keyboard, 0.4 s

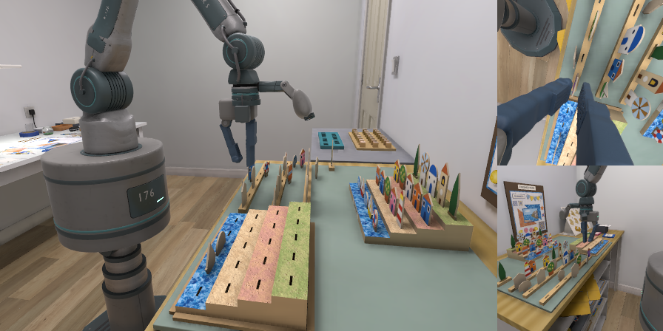R -9 207 724, 0 100 -1, 98 0 -20, 14. Base. Camera 335, -1 29 96, 100 3 0

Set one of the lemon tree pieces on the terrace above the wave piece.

> d15 f9 w79
